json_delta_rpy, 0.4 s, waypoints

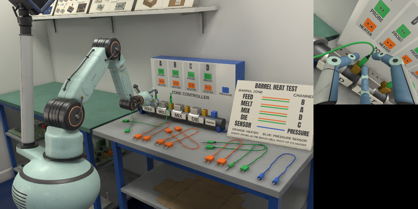R 658 161 929, 98 15 -13, 17 -97 15, 34, tips 0 -26 146, 22 13 146, -22 9 146. Base. Camera -646 -1075 1443, 70 65 -30, 67 -74 -7

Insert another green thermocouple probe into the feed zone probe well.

{"arm": {"position": {"x": -60.6, "y": -23.0, "z": 4.0}, "rotation": {"roll": -0.9, "pitch": 3.7, "yaw": -1.1}, "grip": 0.34, "thumb": {"thumb_x": 0.0, "thumb_y": 0.0, "thumb_z": -0.1}, "index": {"index_x": 0.3, "index_y": 0.6, "index_z": -0.5}, "middle": {"middle_x": -15.6, "middle_y": 11.4, "middle_z": 2.4}}, "base": {"forward": -0.1, "left": 0.0, "turn_left": 0.0}}
